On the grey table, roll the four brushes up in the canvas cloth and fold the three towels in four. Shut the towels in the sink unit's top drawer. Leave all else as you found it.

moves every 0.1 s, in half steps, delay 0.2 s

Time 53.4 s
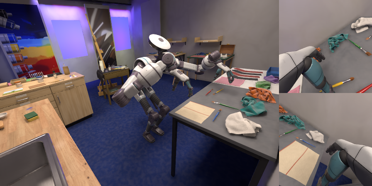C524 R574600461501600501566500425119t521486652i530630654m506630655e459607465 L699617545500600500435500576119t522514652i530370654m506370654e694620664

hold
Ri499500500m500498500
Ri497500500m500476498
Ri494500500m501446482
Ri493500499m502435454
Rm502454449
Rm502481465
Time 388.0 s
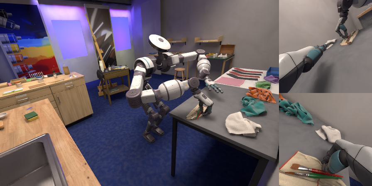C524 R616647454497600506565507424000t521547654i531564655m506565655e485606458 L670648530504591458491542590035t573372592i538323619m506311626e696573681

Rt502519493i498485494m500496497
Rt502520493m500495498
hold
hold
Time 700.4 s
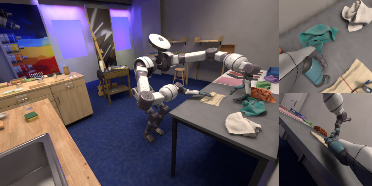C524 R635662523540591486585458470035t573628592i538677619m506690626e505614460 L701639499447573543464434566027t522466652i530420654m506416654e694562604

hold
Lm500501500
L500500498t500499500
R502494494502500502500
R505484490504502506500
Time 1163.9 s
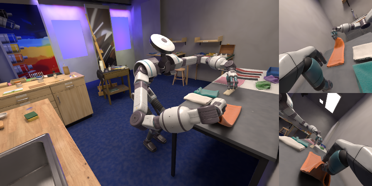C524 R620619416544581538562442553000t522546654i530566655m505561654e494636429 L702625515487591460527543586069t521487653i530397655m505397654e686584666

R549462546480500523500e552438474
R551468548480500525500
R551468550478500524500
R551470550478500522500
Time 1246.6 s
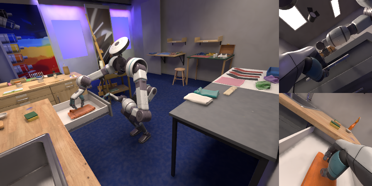C524 R346644506495600496426494433032t522532653i530584654m506584654e314618625 L390654552427521434515598514000t522450652i531435655m506436653e499672496

R503536484502500494500
R503528490 Li497528486
R500520498500500500500
R502514500
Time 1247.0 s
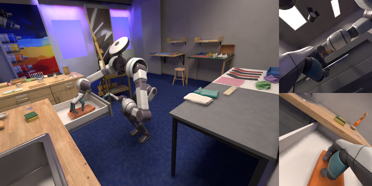C524 R347652503499600499426498433032t522532653i530584654m506584654e316622623 L390654552427521434515598514000t522450652i531435655m506436653e499672496

R502514500
hold
hold
hold
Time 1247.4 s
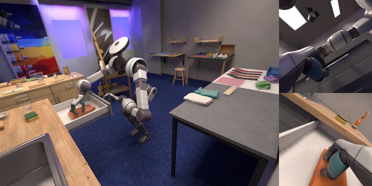C524 R347654503498600499426498433032t522532653i530584654m506584654e316623624 L390654552427521434515598514000t522450652i530435655m506436653e499672496

hold
R500500500
R500496500t499500500
R498496496m500501501
R496498494
R494500494
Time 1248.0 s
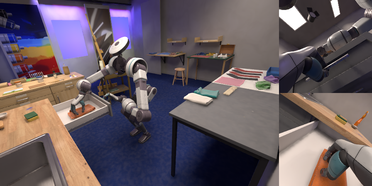C524 R347654503498600499426498433032t522532653i530584654m506584654e316623624 L390654552428521434515598514000t521449652i530435655m506436653e499672496

R492500493
R493500491
R493500491i500501501
R494500494
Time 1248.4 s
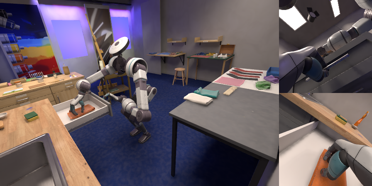C524 R346654502499600499426498433032t521532653i530584654m506584655e316623623 L390654552428521434515598514000t521449652i530435655m506436653e499672496

R494500494e498492498 Lt502471487i498529485
R492500493
R492500493t501500500
R492502493 Li497527486
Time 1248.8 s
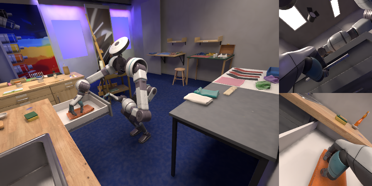C524 R344654500498600499426498433032t521532653i530584655m506584655e316621622 L390654552428521434515598514000t522449652i530435655m506437653e499672496

R495502492m500501500
Ri499500499
R500500498
hold
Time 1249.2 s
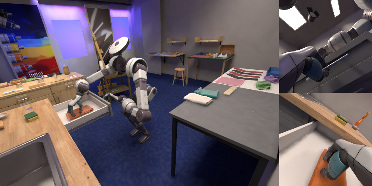C524 R343654499499600499426498433032t522532653i530584655m506584655e316621622 L390654552428521434515598514000t522449652i531436655m506437653e499672496

Rt500501500
Ri501500500
hold
R500498500
R500490500
R502480500t499500500
R502474500
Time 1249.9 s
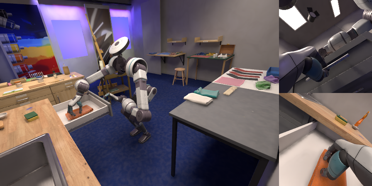C524 R343653499499600499426498433032t522532653i530584654m506585655e316621622 L390654552428521434515598514000t522449652i531436655m506437653e499672496

R502470502m500499500
R499460512498500502500
R496446524496500506500e487472513
R496438530496500506500e482468521
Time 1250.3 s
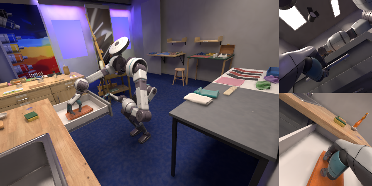C524 R343648499498600498426498433032t521532653i530584654m506585655e315619622 L390654552428521434515598514000t522449652i531436655m506437653e499672496

R496438530496500506500e484470521
R496440530496500506500e486474521
R496440530493500508500e488472521
R498440530496500506500e486472523
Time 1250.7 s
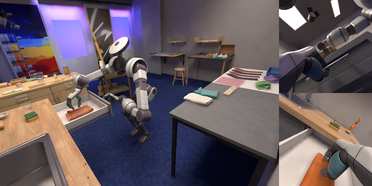C524 R342637504495600495426493433032t521532653i530584654m506584655e313614625 L390654552428521434515598514000t522449652i531436655m506437653e499672496

R494440532496500506500
R487442537495500508500
R479444545493500508500
R472444548493500508500
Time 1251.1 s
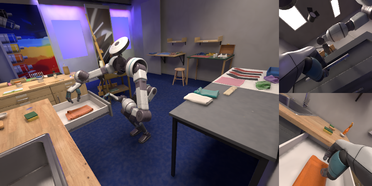C524 R340623511490599490427486433032t521532653i530584654m506584655e310607632 L390654552428521434515598514000t522449652i531436655m506437652e499672496

R470444550493500508500e488470555
R472444548495500508500e488468555
R475448544496500506500e490472551
R484466529
